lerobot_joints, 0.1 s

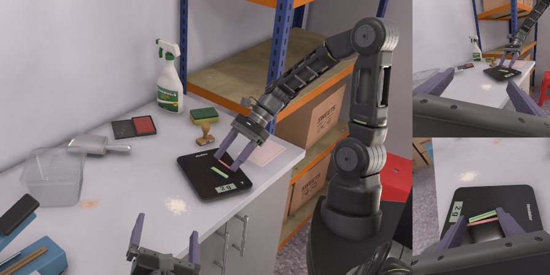R joints 46 -6 3 134 49 48 53, 412 -295 54, 54 51 -67, 69 -72 0, 64. L joints 62 44 57 97 33 69 45, 525 126 172, 8 -99 -7, -93 -5 -36, 110. Torso joints 530. Camera 412 804 861, 5 -83 -55, -100 -8 4
{"right_j1.pos": 46.2, "right_j2.pos": -5.5, "right_j3.pos": 2.6, "right_j4.pos": 134.4, "right_j5.pos": 49.0, "right_j6.pos": 47.9, "right_j7.pos": 53.5, "right_grip.pos": 58, "left_j1.pos": 62.2, "left_j2.pos": 43.7, "left_j3.pos": 56.5, "left_j4.pos": 97.1, "left_j5.pos": 32.7, "left_j6.pos": 68.7, "left_j7.pos": 44.7, "left_grip.pos": 100, "t1.pos": 530.4}

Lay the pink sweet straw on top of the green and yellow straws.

{"right_j1.pos": 45.7, "right_j2.pos": -5.9, "right_j3.pos": 3.0, "right_j4.pos": 135.9, "right_j5.pos": 51.1, "right_j6.pos": 45.5, "right_j7.pos": 53.5, "right_grip.pos": 57, "left_j1.pos": 62.2, "left_j2.pos": 43.6, "left_j3.pos": 56.5, "left_j4.pos": 97.1, "left_j5.pos": 32.7, "left_j6.pos": 68.7, "left_j7.pos": 44.6, "left_grip.pos": 100, "t1.pos": 530.4}
